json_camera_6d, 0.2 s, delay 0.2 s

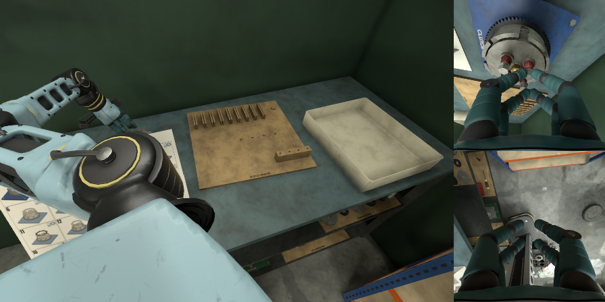R 462 317 210, 0 66 75, 25 73 -64, 15, tips 19 -16 131, 19 15 131, -19 16 131, -19 -16 131. L -348 -81 759, 31 45 84, -56 -63 55, 4, tips 19 9 129, 19 -11 130, -19 -4 129, -19 7 129. Base. Head 58 49. Camera 641, 0 -66 -75
{"right": {"position": [0.462, 0.317, 0.210], "rotation": [0.969, -0.188, 0.160, 0.247, 0.728, -0.640], "gripper": 0.015, "thumb": [0.019, -0.016, 0.131], "index": [0.019, 0.015, 0.131], "middle": [-0.019, 0.016, 0.131], "ring": [-0.019, -0.016, 0.131]}, "left": {"position": [-0.348, -0.081, 0.759], "rotation": [-0.770, 0.636, -0.057, -0.557, -0.626, 0.546], "gripper": 0.004, "thumb": [0.019, 0.009, 0.129], "index": [0.019, -0.011, 0.130], "middle": [-0.019, -0.004, 0.129], "ring": [-0.019, 0.007, 0.129]}, "base": [0.000, 0.000, 0.000], "head": [1.020, 0.850]}

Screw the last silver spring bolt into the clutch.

{"right": {"position": [0.462, 0.316, 0.211], "rotation": [0.969, -0.187, 0.161, 0.247, 0.727, -0.640], "gripper": 0.015, "thumb": [0.019, -0.016, 0.130], "index": [0.019, 0.015, 0.131], "middle": [-0.019, 0.016, 0.131], "ring": [-0.019, -0.015, 0.130]}, "left": {"position": [-0.344, -0.070, 0.748], "rotation": [-0.762, -0.128, 0.635, 0.559, -0.624, 0.546], "gripper": 0.000, "thumb": [0.018, -0.003, 0.124], "index": [0.019, 0.010, 0.120], "middle": [-0.019, 0.013, 0.119], "ring": [-0.019, -0.011, 0.120]}, "base": [0.000, 0.000, 0.000], "head": [1.019, 0.850]}
